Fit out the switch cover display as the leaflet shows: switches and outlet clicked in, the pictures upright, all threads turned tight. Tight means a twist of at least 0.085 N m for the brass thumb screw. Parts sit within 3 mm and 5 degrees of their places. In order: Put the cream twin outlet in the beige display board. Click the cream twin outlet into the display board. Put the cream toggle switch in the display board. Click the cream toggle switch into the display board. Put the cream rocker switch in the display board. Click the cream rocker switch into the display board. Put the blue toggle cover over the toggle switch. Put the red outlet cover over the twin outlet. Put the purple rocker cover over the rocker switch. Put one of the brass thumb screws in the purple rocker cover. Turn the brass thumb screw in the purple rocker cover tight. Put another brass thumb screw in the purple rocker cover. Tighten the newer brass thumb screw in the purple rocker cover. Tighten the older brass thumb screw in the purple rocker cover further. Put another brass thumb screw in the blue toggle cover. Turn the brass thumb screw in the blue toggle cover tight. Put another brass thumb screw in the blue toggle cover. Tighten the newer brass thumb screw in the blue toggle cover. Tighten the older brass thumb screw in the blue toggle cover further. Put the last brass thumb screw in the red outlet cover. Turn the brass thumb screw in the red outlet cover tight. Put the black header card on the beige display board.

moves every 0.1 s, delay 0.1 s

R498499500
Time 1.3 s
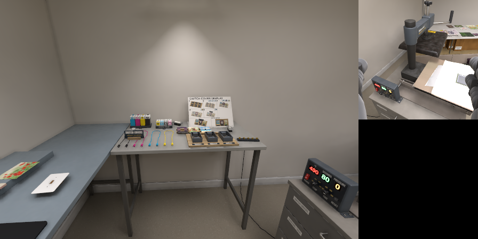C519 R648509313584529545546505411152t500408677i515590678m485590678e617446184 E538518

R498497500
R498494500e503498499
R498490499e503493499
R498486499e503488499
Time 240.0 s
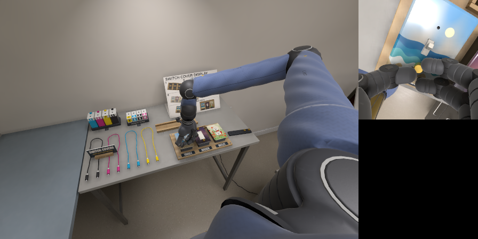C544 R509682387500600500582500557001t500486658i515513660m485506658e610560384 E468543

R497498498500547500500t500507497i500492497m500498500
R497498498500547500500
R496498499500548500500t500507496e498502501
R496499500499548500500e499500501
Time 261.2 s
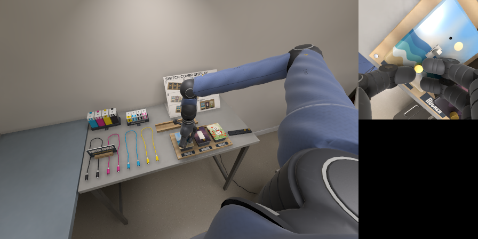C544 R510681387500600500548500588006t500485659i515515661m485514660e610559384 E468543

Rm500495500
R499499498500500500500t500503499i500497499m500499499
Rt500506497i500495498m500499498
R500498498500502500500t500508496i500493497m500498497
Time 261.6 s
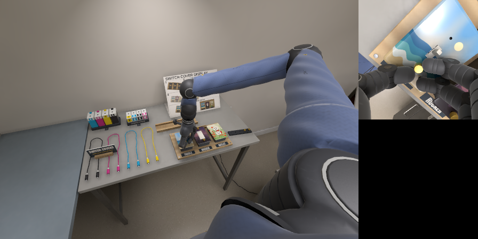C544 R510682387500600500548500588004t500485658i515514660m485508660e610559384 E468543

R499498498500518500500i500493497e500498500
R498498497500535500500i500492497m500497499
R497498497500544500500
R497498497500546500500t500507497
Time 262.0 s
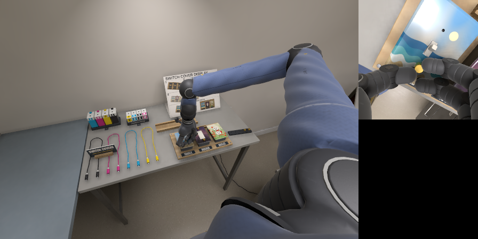C544 R509681387500600500575500566001t500486658i515514661m485506657e610558385 E468543

R497499498500547500500m500499500e499504500
R497499498500547500500
R496499498500548500500
R497499499500548500500e500503500
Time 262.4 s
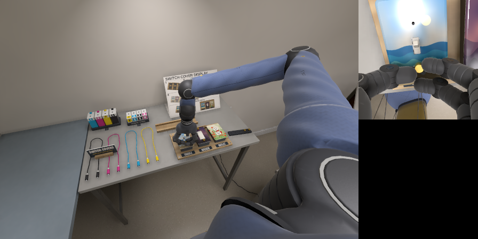C544 R508682386500600500600500502000t500486659i515514661m485505657e609560385 E468543

R497499499500548500500
R497499500500548500500
R497499500500549500500e500504500
R498499500500543500500t500504497i500494497
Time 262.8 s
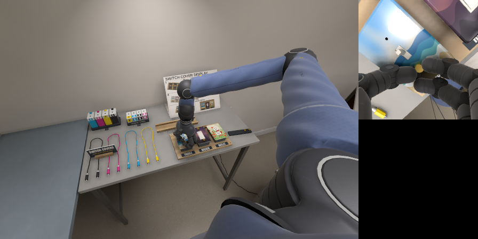C544 R507682387500600500576500435000t500487659i515514661m485505657e608562385 E468543

R499499499500525500500t500501499i500498499
R500499498500503500500t500499500i500501500m500501500
R501499497500478500500t500498500i500503500m500503500e502497499
R501499496500460500500t500496500i500504500m500504500
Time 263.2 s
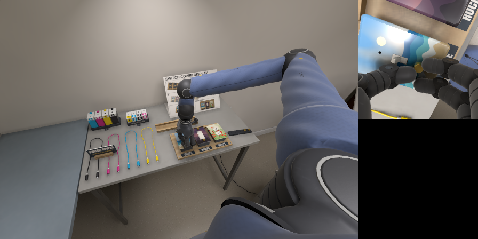C544 R506682387500600500558500418002t500485659i515514661m485505657e608563385 E468543

R502498497500453500500t500495500i500505500m500507501
R502499497501453500500t500497500i500502500m500509502
R503499498501453500500t500499500i500500499m500508502e501495499
R503498498500453499500
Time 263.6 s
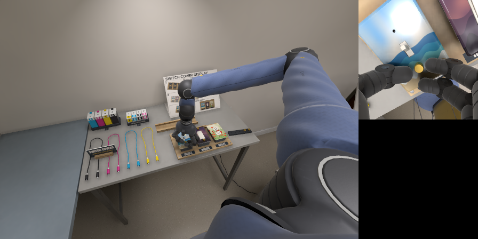C544 R507682386500600500597500474012t500481659i515519661m485513659e609561385 E468543

R502497499500453500500m500503501
R502498499501453500500
R503499499501454500500i500499500
R503499500500454500500e503497498
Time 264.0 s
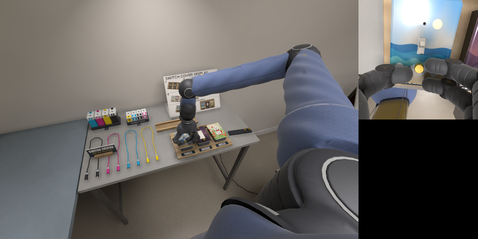C544 R509681386500600500590500543013t500481659i515518660m485516660e609559385 E468543

R502499501500454500500
R501499501501461500500t500505500i500495500m500495500
R501499500501478500500
Rt500505500i500495500
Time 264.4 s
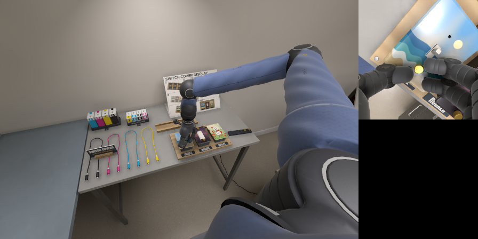C544 R510682387500600500550500587009t500483659i515515660m485515660e610559384 E468543

Rt500499500i500500499m500495500
Rm500495500
hold
Rt500503498i500497499m500500499
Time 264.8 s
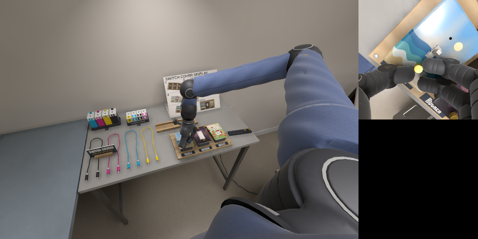C544 R510682387500600500548500588006t500483659i515515660m485509660e610559384 E468543

Rt500506497i500495498m500499498
Rt500508496i500493498m500497498
Rm500497498
R499499498500507500500i500493497
R499499497499525500500t500507496m500498499e499500500
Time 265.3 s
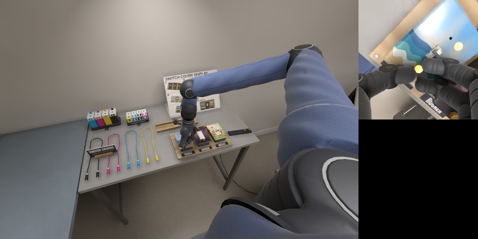C544 R510682387500600501549500587002t500485658i515514660m485506658e610559384 E468543

R498499496499540500500t500506497m500499500
R497499496500545500500t500507496i500492496
R497499497500546500500
R497499497500547500500e500503500
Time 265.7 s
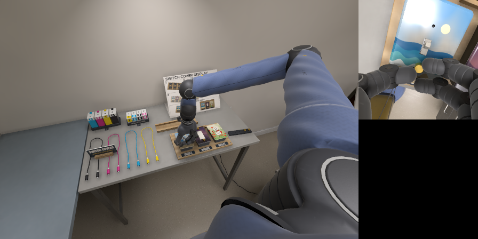C544 R509682386500600500589500546001t500486659i515514660m485505657e610559384 E468543

R497499498500548500500
R496499498499548500500
R496499498499548500500e498503501
R496499499500548500500e498503501
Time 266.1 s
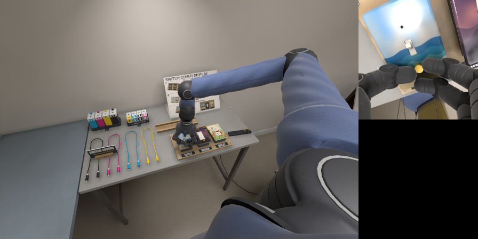C544 R508683386500600500599500485001t500486659i515514660m485505657e609562385 E468543

R497499499500548500500e499504500
R497499500500548500500
R498499499500536500500
R498499499500517500500
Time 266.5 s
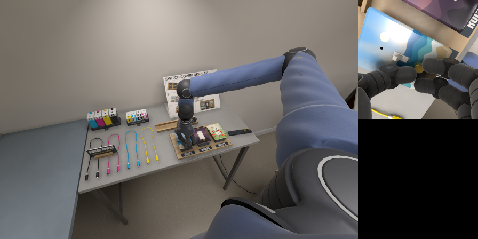C544 R506682387500600500559500419001t500486659i515514660m485505657e607562385 E468543

R499499498
hold
Rt500507497m500499500
Rt500503498i500496498
Rt500499500i500500501m500501500
R499498498t500498500i500502500m500502500
Rt500497500i500503500m500504500
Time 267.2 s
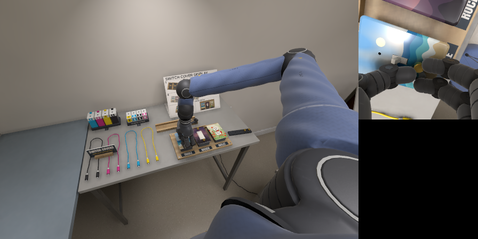C544 R506682387500600500552500415001t500485659i515514660m485505657e607562385 E468543

Rt500496500i500505500m500505500
Rm500505500
Ri500501500m500508502
Rm500507502
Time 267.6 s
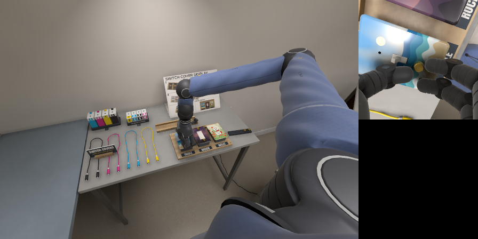C544 R506682387500600500552500415010t500481659i515519660m485510657e607562386 E468543

Rm500506502
hold
R500492499m500502501
R501481499m500502501e505488498
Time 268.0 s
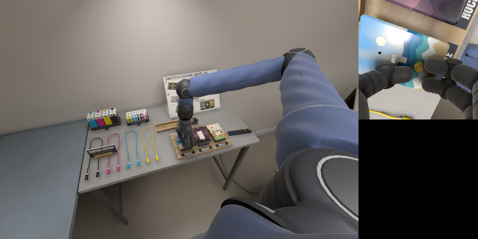C544 R506681387500600500552500415014t500481659i515518660m485516659e607562386 E468543

R505475500502500500500t500497500i500502500m500504501
R513476502504501500500
R525482505507503501500
R536488510510504501500m500501500
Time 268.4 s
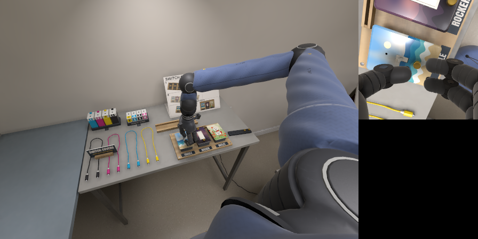C544 R510672388500600504551504414018t500479659i515520660m485520660e612558384 E468543

R545491512512505501500
R549492514513505501500e549491465
R552493515512506501500
R555494517510506500500
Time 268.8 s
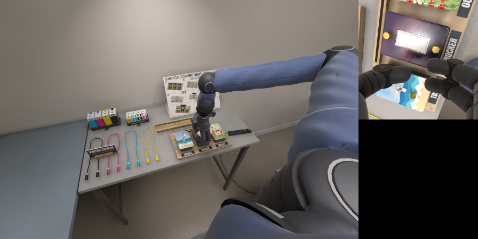C544 R529669395499598521545520413019t500478658i515520660m485520660e630556371 E468543

R558496516507506499500
R557497517505506499500
R557499518502507499500
R557500519500507499500
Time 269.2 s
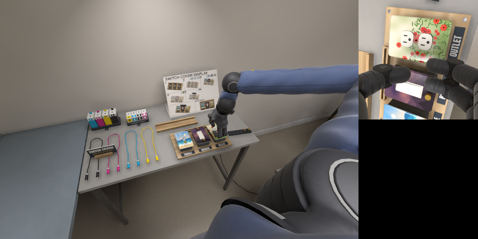C544 R554668403501595530537527411019t500478658i515520660m485520660e651558352 E468543

R556503519498506499500
R556507518496506499500
R554511518494506501500
R551514517491506502500e509504482
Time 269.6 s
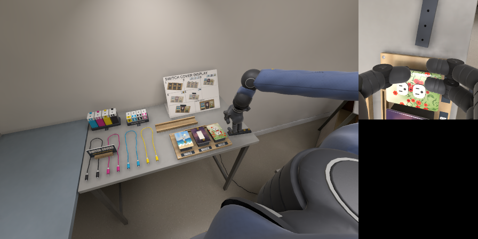C544 R579671412504597525528522407019t500478658i515520660m485520660e662559337 E468543

R548517516489505502500
R544517516489505502500
R536517512490504502500
R526513508492503502500
